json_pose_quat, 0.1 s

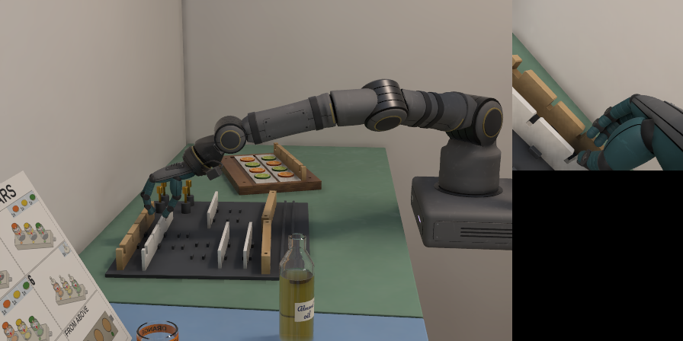R 716 240 917, 24 1 -97, 97 6 24, 16, tips 13 25 105, 18 54 105, 4 53 105. Base. Camera 357 1613 1370, 11 -96 -25, -99 -11 -1
{"arm": {"position": [0.716, 0.240, 0.917], "rotation": [0.083, 0.680, 0.724, 0.087], "gripper": 0.016, "thumb": [0.013, 0.025, 0.105], "index": [0.018, 0.054, 0.105], "middle": [0.004, 0.053, 0.105]}, "base": [0.000, 0.000, 0.000]}

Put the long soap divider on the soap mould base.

{"arm": {"position": [0.716, 0.240, 0.901]}}
